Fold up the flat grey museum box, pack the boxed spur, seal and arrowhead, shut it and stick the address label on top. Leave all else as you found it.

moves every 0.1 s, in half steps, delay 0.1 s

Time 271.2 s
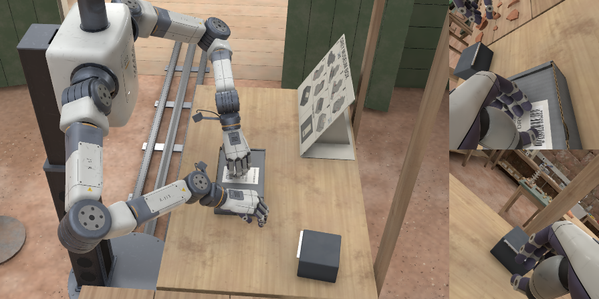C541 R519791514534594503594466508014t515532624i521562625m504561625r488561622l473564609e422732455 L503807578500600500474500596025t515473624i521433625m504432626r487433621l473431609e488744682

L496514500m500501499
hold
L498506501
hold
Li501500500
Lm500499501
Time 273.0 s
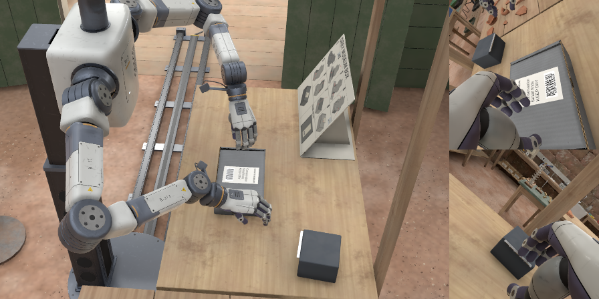C541 R519791514534594503594466508040t515519624i521575625m504574625r488575622l473577609e422732455 L511793605500600500474500596041t515481624i521425625m504426625r487425621l473423609e478728707

L539480612497476512500
R500500500 L537484604494468516500e445470552
L535486594492462517500e450472543
L533488586492460517500
L525492563493468514500
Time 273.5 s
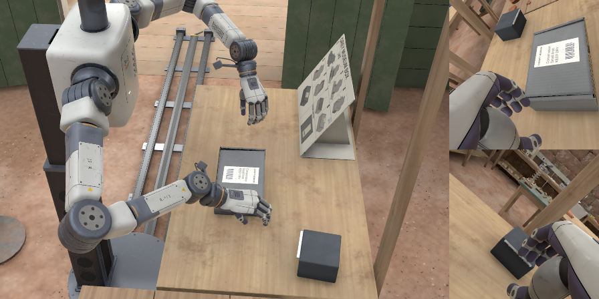C541 R519791514534594503594466508040t515519624i521575625m504574625r488575622l473577609e422732455 L519788630490599494452501588041t515481624i521425625m504426625r487425621l473423609e464721719

L514498535
hold
L500500500500500500500
hold
hold
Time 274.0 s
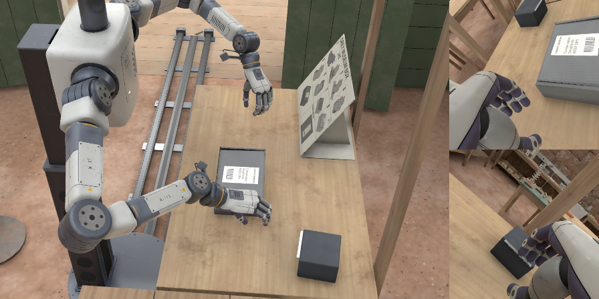C541 R519791514534594503594466508040t515519624i521575625m504574625r488575622l473577609e422732455 L522788637486598490442500582041t515481624i521425625m504426625r487425621l473423609e462721720

hold
hold
hold
hold
hold
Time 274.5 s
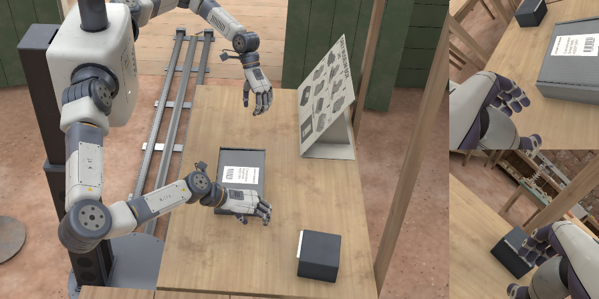C541 R519791514534594503594466508040t515519624i521575625m504574625r488575622l473577609e422732455 L522788637486598490442500582041t515481624i521425625m504426625r487425621l473423609e462721720

hold
hold
hold
hold
hold
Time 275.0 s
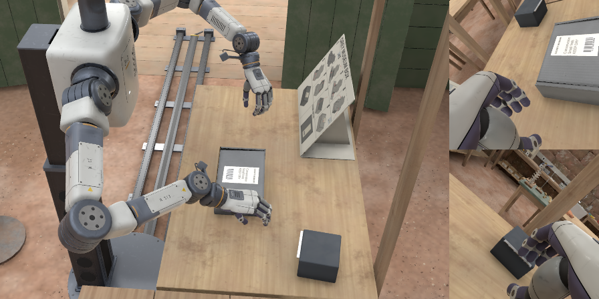C541 R519791514534594503594466508040t515519624i521575625m504574625r488575622l473577609e422732455 L522788637486598490442500582041t515481624i521425625m504426625r487425621l473423609e462721720

done
